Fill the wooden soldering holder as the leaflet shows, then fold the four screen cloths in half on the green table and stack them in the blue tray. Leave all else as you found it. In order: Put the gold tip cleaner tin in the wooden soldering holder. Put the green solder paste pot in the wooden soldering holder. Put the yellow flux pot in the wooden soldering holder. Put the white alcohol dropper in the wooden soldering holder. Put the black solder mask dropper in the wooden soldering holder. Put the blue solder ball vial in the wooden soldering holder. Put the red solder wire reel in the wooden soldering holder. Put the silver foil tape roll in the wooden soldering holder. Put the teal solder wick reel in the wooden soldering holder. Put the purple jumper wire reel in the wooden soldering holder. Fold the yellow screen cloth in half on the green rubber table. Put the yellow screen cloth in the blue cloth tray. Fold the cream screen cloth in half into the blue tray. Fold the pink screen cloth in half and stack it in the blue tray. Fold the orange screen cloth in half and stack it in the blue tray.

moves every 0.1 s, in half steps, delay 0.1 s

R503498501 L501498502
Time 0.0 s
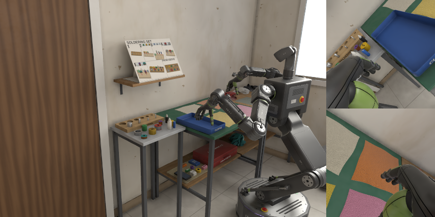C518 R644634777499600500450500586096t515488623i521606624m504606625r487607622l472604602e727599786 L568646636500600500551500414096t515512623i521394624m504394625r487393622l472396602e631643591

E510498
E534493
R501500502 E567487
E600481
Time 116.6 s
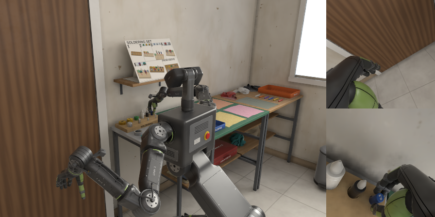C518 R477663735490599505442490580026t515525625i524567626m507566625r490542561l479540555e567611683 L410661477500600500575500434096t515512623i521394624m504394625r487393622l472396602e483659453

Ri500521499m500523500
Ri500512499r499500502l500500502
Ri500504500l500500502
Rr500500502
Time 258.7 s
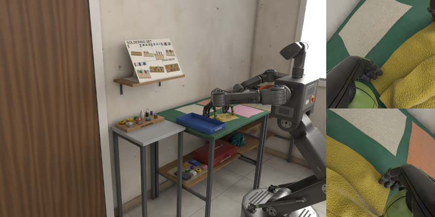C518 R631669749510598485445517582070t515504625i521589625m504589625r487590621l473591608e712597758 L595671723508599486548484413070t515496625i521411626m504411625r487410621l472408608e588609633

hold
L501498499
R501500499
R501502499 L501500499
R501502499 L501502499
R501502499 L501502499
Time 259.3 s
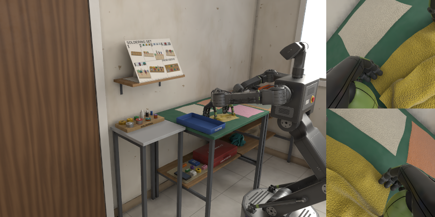C518 R631670749509599486445517582070t515504625i521589625m504589625r487590621l473591608e712597758 L595672723508599486548484413070t515496625i521411626m504411625r487410621l472408608e588609633

R497502503 L500502500
R492500509 L496502502
R488500516 L493502504
R483502520 L490502507r500504500l500503501
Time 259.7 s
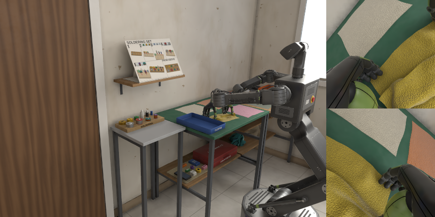C518 R630670751509599486445517582069t515504625i521588625m504588625r487590621l473591608e711598757 L594673724508599486548484413070t515496625i521412626m504411625r487410621l472408608e588610634

R482504522m500502500 L487502507t500495500i500502500m500502500r500506500l500506501
R481504523i500503500 L486502506t500490500i500503500m500503500
R481504523m501503501 L486504506t500501500i500497500m500498500r500497500l500497499
R481506523i500506500m501504501 L487504507l500494499
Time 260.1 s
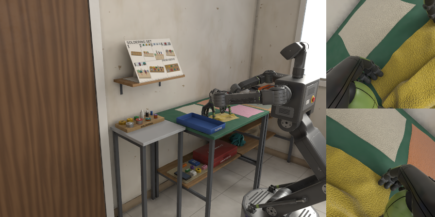C518 R626671755509599486445517582067t515504625i521585625m504587625r487590621l473591608e709599756 L591673725508599487547485413060t515490625i521416626m504414625r487415621l472414609e589610635

R481506523i500507500 L487504507i499492499m500496500
R481506523i500508500m500506501 L486504509i499492499m500496500
R485508519i500509500m500507501 L487504507i499491499
R489508514i501510500 L492504503
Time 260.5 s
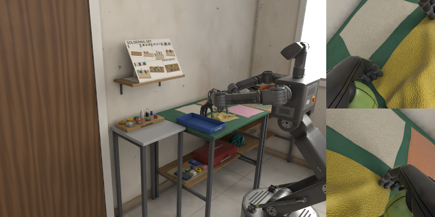C518 R622671759509599486445517582067t515504625i520585626m504586625r487590621l473591608e706599754 L589673727508599487547485413069t515496625i521413625m504412625r487411621l472408608e590610637

R496506510m500508501 L494504500i500493500
Ri501512499m500508500 Lm500497501
Ri501512498m500508500
hold
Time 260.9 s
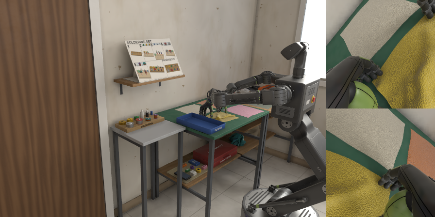C518 R621670760509599486445516582069t515504625i521587626m504589625r487590621l473591608e705600754 L588673727508599487547485413070t515496625i521411626m504410625r487411621l472408608e590610637

Ri501510498m500507500
Ri501508499
Li499495499
Ri501506500
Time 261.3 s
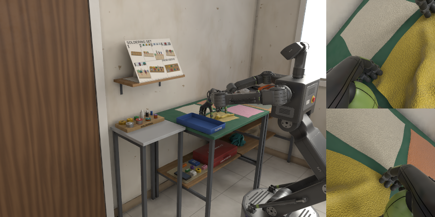C518 R621670760509599486445516582072t515504625i521592625m504590625r487590621l473591608e705600754 L588673727508599487547485413071t515496625i521410625m504411625r487411621l472408608e590610637

Ri500505500
Ri500505500m499505501 Li500498500
Ri500505499
Ri500504499 Li501500500
R503500503m500504501 L501498499i500501500
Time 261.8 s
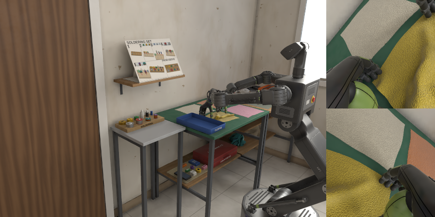C518 R620670760509599486445516582072t515504625i521591625m504591625r487590621l473591608e705600754 L588673728508599487547485413072t515496625i521407625m505411625r487411621l472408608e590610637

R504492501m500504501 L501488499m499496500
R504478501i501502500 L501476499i500502500
R504466498i500497501 L504464498i500503501m499500500
R514466486504500504500i500495501m500497500 L508462491503500503500m500502500
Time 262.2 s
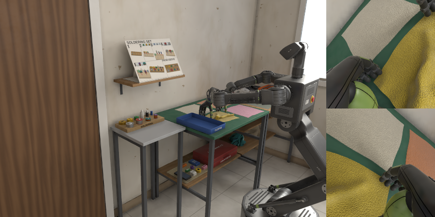C518 R621666761509599486445517582075t515504625i521593625m504594626r487590621l473591608e706597755 L588668728508599487548485413072t515496625i521410626m503408625r487411621l472408608e589608636

R528476474510500507500m500496499 L511470486509500505500i500501500m500503500
R540486461517500511500m500496499 L517484480517502508500
R550496454521502512500i500499500 L521496476523504511500
R554500449523500514500 L525502471526504514500
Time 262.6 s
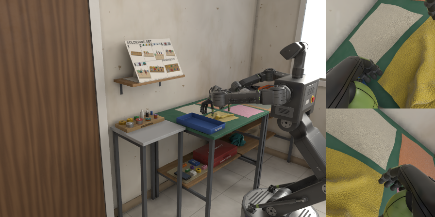C518 R628664754502600498445503583071t515504625i521590626m504590625r487590621l473591608e713594758 L590665724502600498547497412071t515496625i521410625m504411625r487411621l472408608e586609628

R553502451523500516500 L525502471524502515500
R550504454522500515500 L524506475523502514500
R546510458520500514500 L521510478523504511500e498522459
R529516473511500508500 L515518484516502507500e501518476
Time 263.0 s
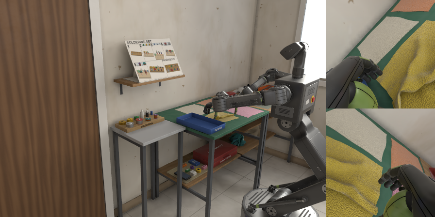C518 R639666744489598516446481582071t515504625i521590626m504590625r487590621l473591608e717596759 L595667719491598517544519412071t515496625i521410625m504411625r487411621l472408608e585613618

R514524486504500501500 L507524490
R504522496 L503522497
R501516499 L500516500
R501508499 L503508500
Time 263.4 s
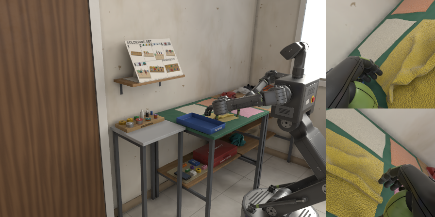C518 R640670743490598517446480582071t515504625i521590626m504590625r487590621l473591608e716599759 L595672719491598518544520413071t515496625i521410625m504411625r487411621l472408608e586616616

hold
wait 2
Lt500500499
L501500499
R503500500
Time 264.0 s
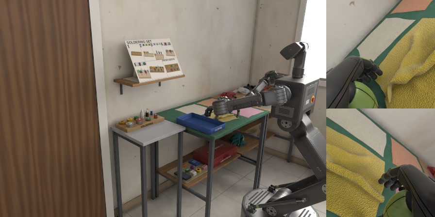C518 R640670743490598516446481582070t515504625i521590626m504590625r487590621l473591608e716599759 L595672718491598518544520413070t515496624i521410625m504411625r487411621l472408608e586616616

L500502500
Lt500500501
R503502500 L507504496
R507502498 L514504488
R511502497 L521506481500498500500
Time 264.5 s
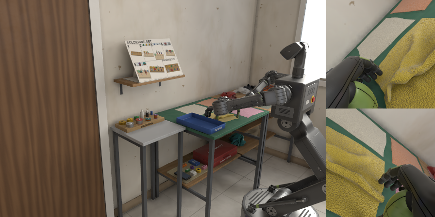C518 R640670743490598516446481582069t516505625i521590626m504590625r487590621l473591608e716599759 L596672718491598518544520413067t513492625i521410625m504411625r487411621l472408608e586617616

R515502495t499499499 L528506477500496500500
R518502495 L532506472t502507500
R518502495t497496499 L533508471500496500500t503509500
R517502494 L532510472t504510499
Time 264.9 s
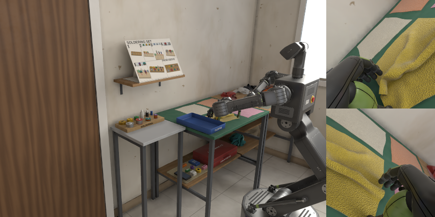C518 R643671743490598516446481582068t517507624i521590626m504590625r487590621l473591608e718600759 L601672714490598518546521414063t513489625i521410625m504411625r487411621l472408608e586619614

R515502495t497495500 L532510472499496499500t504512499
R517504497 L533512471t505514499
R518504495t497494500 L533512471499496499500t505516499
R520504494t496493500 L535512470t505518499
